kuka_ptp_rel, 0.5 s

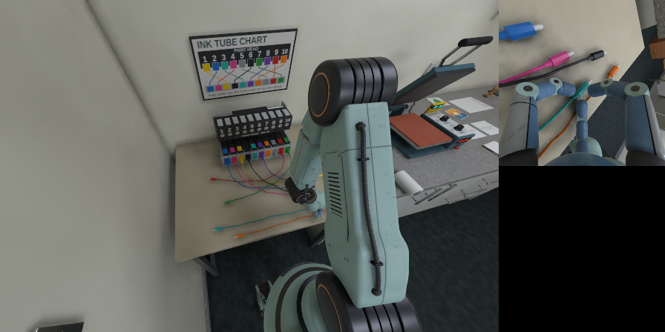R joints 8 38 140 81 -38 64, 287 -196 862, -2 -62 -79, -88 -37 31, 21, tips 0 -19 132, 16 9 131, -16 9 131. Torso joints 310. Base. Head -14 52. Camera 43 191 1556, 60 -15 -78, -25 -97 0

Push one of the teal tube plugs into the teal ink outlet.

PTP_REL {A1 0.01, A2 1.16, A3 -0.43, A4 -0.93, A5 -0.12, A6 1.16}
GRIP(24.9)
SET_thumb({thumb_x 0.0, thumb_y 1.5, thumb_z 0.2})
SET_index({index_x -2.2, index_y -1.0, index_z -0.1})
SET_middle({middle_x 1.4, middle_y -1.3, middle_z 0.9})
